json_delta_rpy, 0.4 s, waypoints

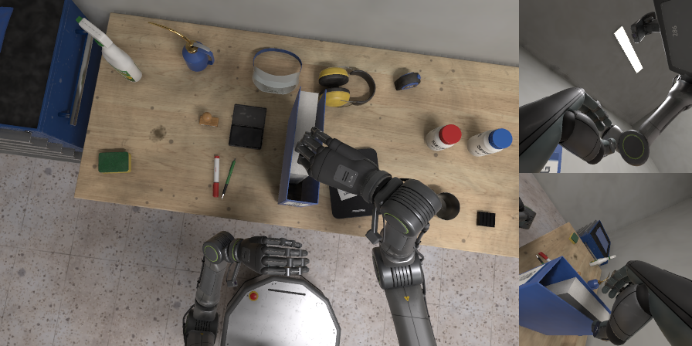R 726 75 380, 51 6 -86, 10 99 14, 55, tips 18 20 148, 25 92 149, 4 92 149, -15 93 145, -33 95 130. L 463 76 252, 7 -100 0, 3 0 -100, 24, tips 18 -35 148, 25 -76 150, 5 -77 149, -15 -77 145, -33 -79 130. Camera 569 209 1170, 12 0 -99, 13 -99 1

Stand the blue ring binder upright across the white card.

{"right": {"position": {"x": 7.8, "y": 29.0, "z": -21.9}, "rotation": {"roll": -7.8, "pitch": 1.3, "yaw": 5.6}, "grip": 0.66, "thumb": {"thumb_x": -0.1, "thumb_y": -12.1, "thumb_z": 0.0}, "index": {"index_x": 0.0, "index_y": 11.6, "index_z": 0.0}, "middle": {"middle_x": 0.0, "middle_y": 11.7, "middle_z": 0.0}, "ring": {"ring_x": 0.0, "ring_y": 11.6, "ring_z": 0.0}, "little": {"little_x": -0.1, "little_y": 9.5, "little_z": 0.0}}, "left": {"position": {"x": 0.0, "y": 0.2, "z": 0.0}, "rotation": {"roll": 0.1, "pitch": 0.0, "yaw": 0.0}, "thumb": {"thumb_x": 0.0, "thumb_y": 0.2, "thumb_z": 0.8}, "index": {"index_x": 0.0, "index_y": -0.2, "index_z": 0.0}, "middle": {"middle_x": 0.0, "middle_y": -0.1, "middle_z": 0.0}, "ring": {"ring_x": 0.0, "ring_y": -0.1, "ring_z": 0.0}, "little": {"little_x": 0.0, "little_y": -0.1, "little_z": 0.0}}}
